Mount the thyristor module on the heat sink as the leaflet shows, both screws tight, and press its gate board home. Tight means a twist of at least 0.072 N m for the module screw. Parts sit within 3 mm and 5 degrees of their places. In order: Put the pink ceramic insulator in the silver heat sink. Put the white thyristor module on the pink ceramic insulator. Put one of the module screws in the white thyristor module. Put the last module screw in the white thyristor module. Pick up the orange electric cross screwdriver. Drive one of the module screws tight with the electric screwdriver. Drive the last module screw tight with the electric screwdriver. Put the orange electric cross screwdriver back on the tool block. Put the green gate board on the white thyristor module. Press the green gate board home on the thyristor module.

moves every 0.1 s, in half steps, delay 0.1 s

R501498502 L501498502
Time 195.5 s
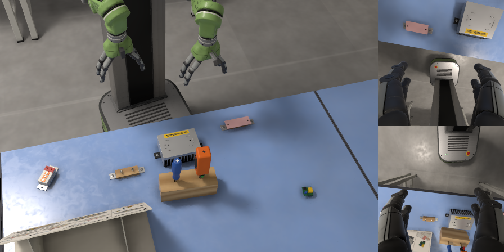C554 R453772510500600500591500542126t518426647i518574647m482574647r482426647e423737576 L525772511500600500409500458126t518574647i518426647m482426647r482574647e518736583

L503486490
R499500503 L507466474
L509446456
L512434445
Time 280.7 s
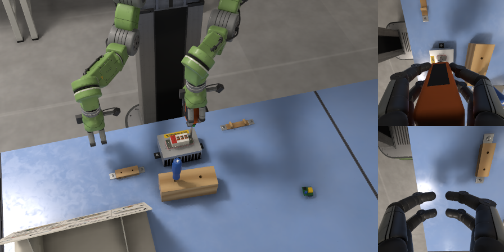C554 R435808463500600500529500404016t518484631i518516631m482516630r482484631e454761536 L516778467499600502520502402033t519522646i518473645m482476645r482526646e539739535

L499506503498502501500i503548474m503544476r503453472
L499504503498498501500i503548474m503544476r503453472
L500500500498494501500t498470486i503547474m503544475r503453471
Re500502500 L500494500498492501500i503547474m503544475r503453471e501494504
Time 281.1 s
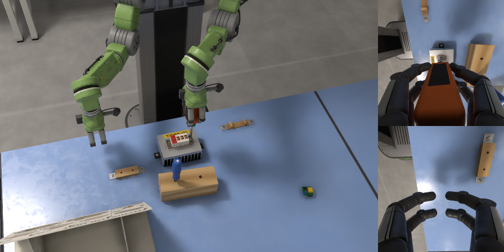C554 R435808463500600500529500404016t518484631i518516631m482516630r482484631e454761536 L516778468500600502522502402033t519522646i518473645m482476645r482526646e539740535

L500490500498494501500i503547474m503544475r503453471e501490502
Re500500500 L500484500498496501500i503547474m503544475r503453471e501488502
L499482503i503547474m503544475r503453471e500492500
Li503547474m503544475r503453472e501498502
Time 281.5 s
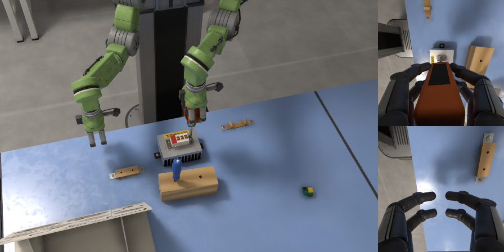C554 R435808463500600500529500404016t518484631i518516631m482516630r482484631e454761536 L516776467500600502527502404033t518523646i518473646m482476645r482526646e539737536

Li503547474m503544476r503453472
Li503547474m503544476r503453472
Li503547474m503544476r503453472
Re499502498 L503482501i503547474m503544475r503453472e502482499
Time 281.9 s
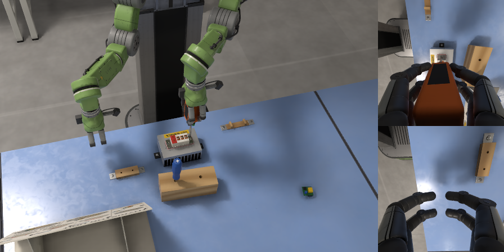C554 R434808463500600500529500404016t518484631i518516631m482516630r482484631e454761536 L516776467500600502527502404033t518523646i518473646m482476645r482526646e539737536

L502456499i503547474m503544475r503453472
L508446482i503547474m503544475r503453472
L519454453500504500500i503547474m503544475r503453472
L524470425500510500500i503547474m503544475r503453472
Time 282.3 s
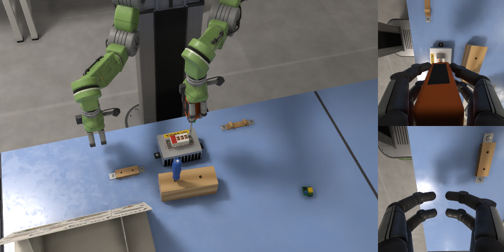C554 R434808463500600500529500404016t518484631i518516631m482516630r482484631e454761536 L517768464499600502527502404033t518523646i518473646m482476645r482526646e539729531

L525486410498512501500i503547474m503544475r503453472
L523498411498512501500i503547474m503544475r503453472
L520504416498512501500i503547474m503544475r503453472
L517508425496512501500i503547473m503544475r503453471
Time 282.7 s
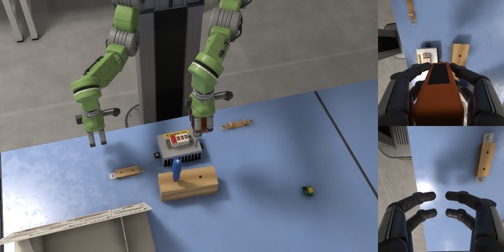C554 R435808462500600500529500404016t518484631i518516631m482516630r482484631e454761536 L522766445500600503518503402033t518523646i518473646m482476645r482526646e538723514

L515510435496510501500i503547473m503544475r503453471
L510512447496508501500i503547474m503544475r503453472
L511514460i503547474m503544475r503453472
L508516476496502501500i503547473m503544475r503453471
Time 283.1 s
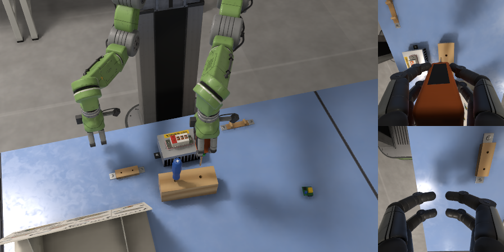C554 R435808463500600500529500404016t518484631i518516631m482516630r482484631e454761536 L524769432499600503512503401033t518523646i518473646m482476645r482526646e539720505

L503518490i503547473m503544475r503453471
L501514502i503547473m503544475r503453471
Li503547473m503544475r503453471
Li503547473m503544475r503453471
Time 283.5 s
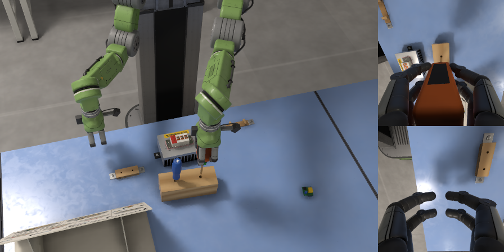C554 R435808463500600500529500404016t518484631i518516631m482516630r482484631e454761536 L525773428499600502511502401033t518523646i518473646m482476645r482526646e539720503

Li503547473m503544475r503453471
Li503547473m503544475r503453471
Li503547473m503544475r503453471
Li503547473m503544475r503453471
Li503547473m503544475r503453471
Li503547473m503544475r503453471
Re497510492 L501498502499500498500i503547473m503544475r503453471
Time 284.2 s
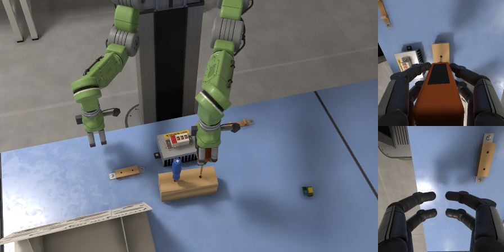C554 R435808463500600500529500404016t518484631i518516631m482516630r482484631e454761536 L525773428499600501511502401033t518523646i518473646m482476645r482526646e539720503

L497502503499500496500i503547473m503544475r503453471
L497508503i503547473m503544475r503453471
L499512503i503547473m503544475r503453471
L501518504i503547473m503544475r503453471
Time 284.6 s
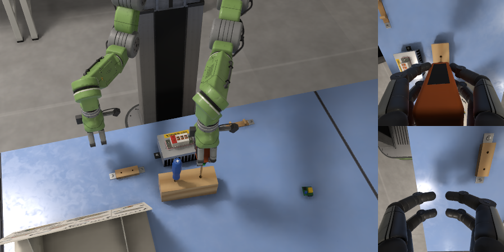C554 R435808463500600500529500404016t518484631i518516631m482516630r482484631e454763536 L524774428501600501511501401033t518523646i518473646m482476645r482526646e538722503

L503520503i503547473m503544475r503453471
L504526505i503547473m503544475r503453471
L503534503i503547473m503544475r503453471
L501540504i503547473m503544475r503453471
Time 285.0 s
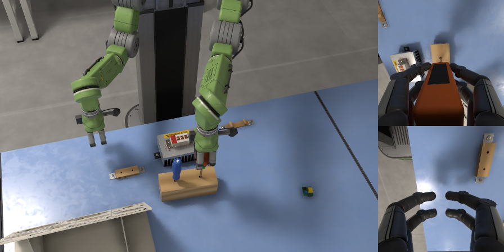C554 R435808463500600500529500404016t518484631i518516631m482516630r482484631e454763536 L525780428501600501511501401033t518523646i518473646m482476645r482526646e538724504

L501540502i503547473m503544475r503453471
L501534504i503547473m503544475r503453471
L501524504i503547473m503544475r503453471
L501512504i503547473m503544475r503453471
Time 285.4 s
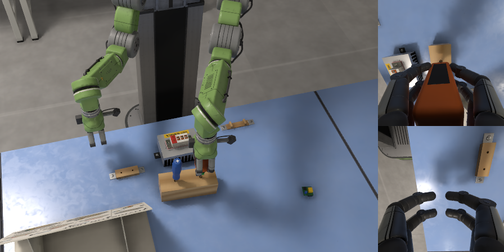C554 R435808463500600500529500404016t518484631i518516631m482516630r482484631e454763535 L525790428501600501511501401033t518523646i518473646m482476645r482526646e539727504

L501506504i503547473m503544475r503453471
Li503547473m503544475r503453471
Li503547473m503544475r503453471
Li503547473m503544475r503453471
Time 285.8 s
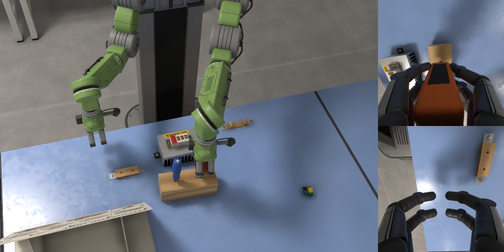C554 R435808463500600500529500404016t518484631i518516631m482516630r482484631e454763536 L525792428501600501511501401033t518523646i518473646m482476645r482526646e539728504

Li503547473m503544475r503453471
Li503547473m503544475r503453471
L501498504t500484495i502527491m502525491r502473490
L501500504t500500499i500501500m500501500r500499500
Lt500501500i500499500m500499500r500501500
L501496502t500501500i500499500m500499500
L501496502t500501500i500499500m500499500r500501500
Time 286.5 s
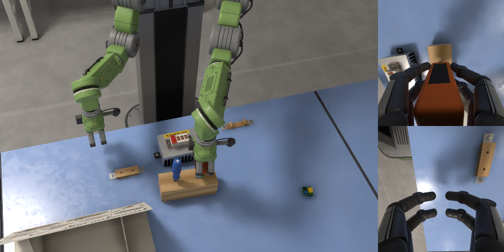C554 R435808463500600500529500404016t518484631i518516631m482516630r482484631e454763535 L525792428501600501511501401038t519525646i518471646m482474646r482528646e539728504

L501494504t500502500i500499500m500499500r500501500
Lt500510500i500492500m500492500r500508500
L501496504t500512500i500487500m500488500r500513500
L501490504i500491500m500490500r500509500
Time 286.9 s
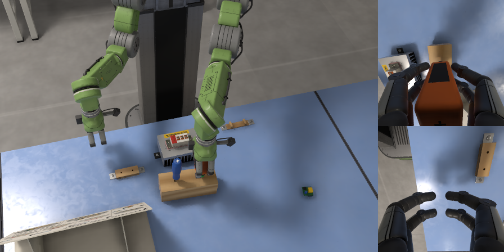C554 R435808463500600500529500404016t518484631i518516631m482516630r482484631e454763535 L524791428501600501511501401045t519529647i518468646m482471646r482531646e539728504

L501480504i500497500r500504500
L501466504t500502500i500501500
L501450504
L501444504
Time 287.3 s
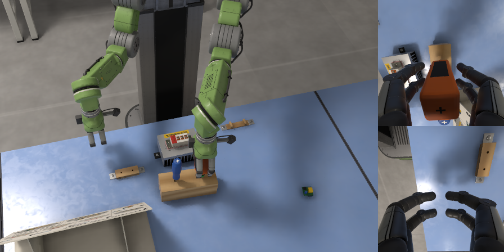C554 R435808463500600500529500404016t518484631i518516631m482516630r482484631e454763535 L524787428501600501511501401062t519538646i518460647m482462646r482539646e539727504

L501446504
L501460504
L501482504
hold
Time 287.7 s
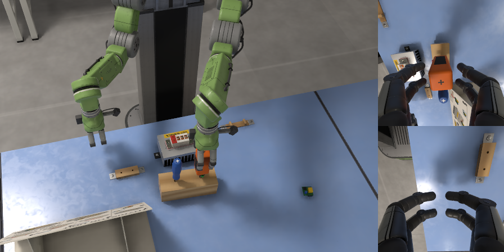C554 R435808463500600500529500404016t518484631i518516631m482516630r482484631e454763535 L524776429501600501511500401062t519539646i518461647m482461646r482539646e538723504

L501498502
hold
L501484502t500494500i500506500m500505500r500494500
L503460503t500489500i500511500m500511500r500489500
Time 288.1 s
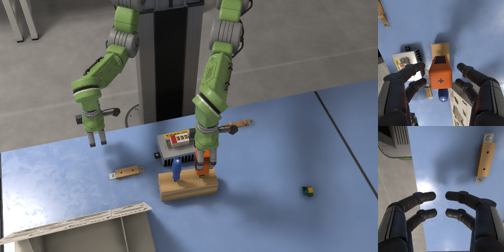C554 R435808463500600500529500404016t518484631i518516631m482516630r482484631e454763535 L524776428501600501511501401062t519539646i518461647m482461646r482539646e538723504

L504440505t500488500i500512500m500512500r500488500
L508432510t500489500i500512500m500512500r500488500
L513436519t500495499i500507499m500506499r500493499
L518448525t500485495i500522493m500521493r500478493
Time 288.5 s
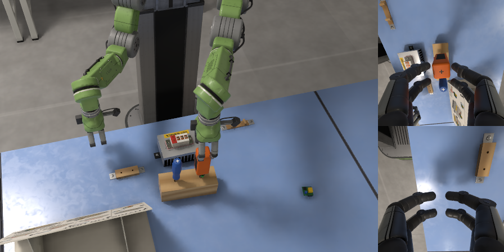C554 R434808463500600500529500404016t518484631i518516631m482516630r482484631e454763535 L525765429500600501511500401037t519526647i518473647m482473646r482527647e539718503

L515468522t500499500i500502500m500502500r500498500
L509486512t500492498i500512497m500512497r500488497
Lt500506502i500492503m500492503r500508503
Lt500504502
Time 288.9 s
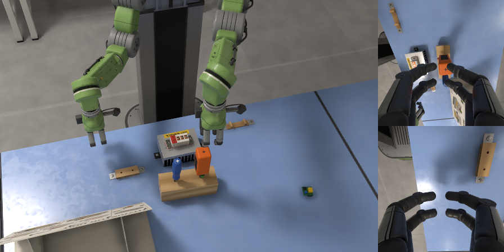C554 R435808463500600500529500404016t518484631i518516631m482516630r482484631e454763535 L528758432500600500511500401015t519517644i518486644m482486644r482514644e540715506

Lm500492503
B503499500
B512496500
B523493500
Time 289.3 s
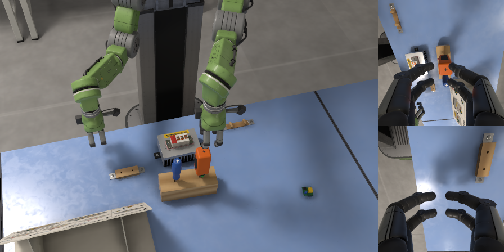C554 R434808462500600500529500404016t518484631i518516631m482516630r482484631e454763533 L528757432501600501511501401028t519522647i518478646m482478647r482522646e540715503

B534490500
L501506491 B541487501
B546485501
B546485500
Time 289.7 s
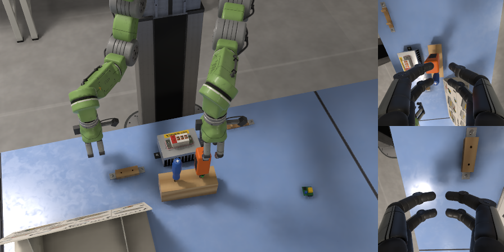C554 R435808446500600500529500404016t518484631i518516631m482516630r482484631e454763515 L528758416501600501511501401028t519522647i518478646m482477647r482522646e540715486

B542487500
B534489500
B524492500
B513496500
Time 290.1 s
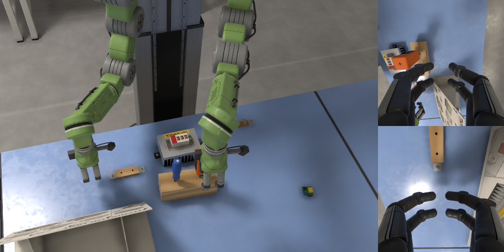C554 R434809428500600500529500404016t518484631i518516631m482516630r482484631e454763502 L527758398501600501511501401028t519522647i518478646m482477647r482522646e539715472

hold
hold
hold
hold
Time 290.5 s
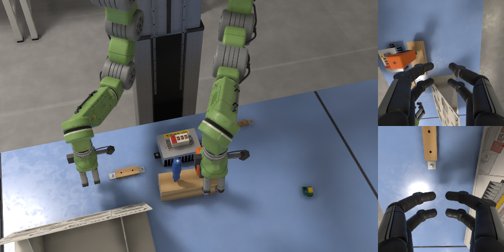C554 R434808426500600500529500404016t518484631i518516631m482516630r482484631e454763499 L527758396501600501511501401028t519522647i518478646m482477647r482522646e539715469

hold
hold
hold
hold
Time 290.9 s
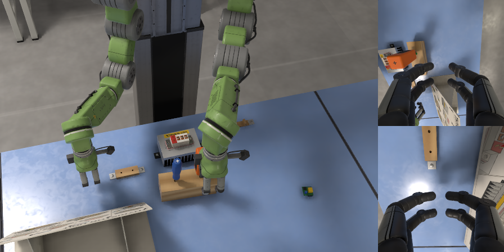C554 R434808425500600500529500404016t518484631i518516631m482516630r482484631e454763498 L527758395501600501511501401028t519522647i518478646m482477647r482522646e539715469

L505498509
L526512514
L549528518500502500500
L570538523
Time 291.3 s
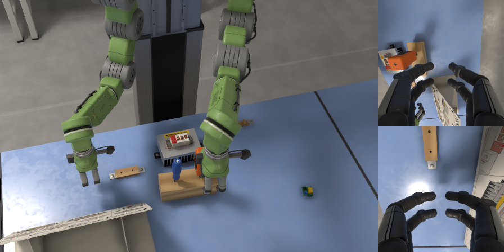C554 R434808426500600500529500404016t518484631i518516631m482516630r482484631e454763498 L529759397501600501511501401028t519522647i518478646m482477647r482522646e541716470

L583546529500504500500
L587548534500504500500
L587548534500504500500
L586548532500504500500
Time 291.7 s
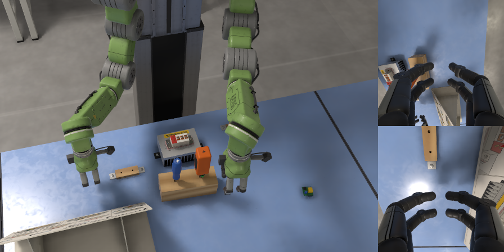C554 R434808425500600500529500404016t518484631i518516631m482516630r482484631e454763498 L548770403500600500508500400028t519522647i518478646m482477647r482522646e551727479

L586550532
L588550532500504500500
L588550532
L588550532499504498500
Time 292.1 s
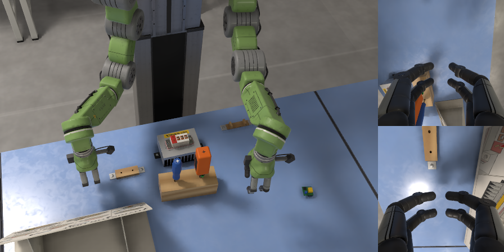C554 R434808426500600500529500404016t518484631i518516631m482516630r482484631e454763498 L567781409500600500505500400028t519522647i518478646m482477647r482522646e559735485

L586548532499504498500
L586548532500504500500
L586550532500504500500
L588548532499504498500
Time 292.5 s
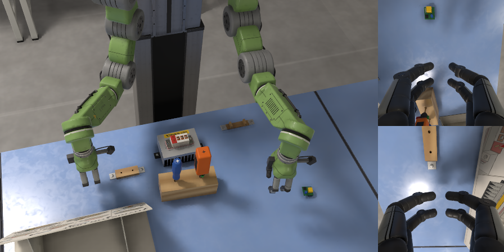C554 R434808426500600500529500404016t518484631i518516631m482516630r482484631e454763498 L586792416499600501502501400028t519522647i518478646m482477647r482522646e566740490

L584546531
L579544529499502498500
L572540527497504499500
L562534524
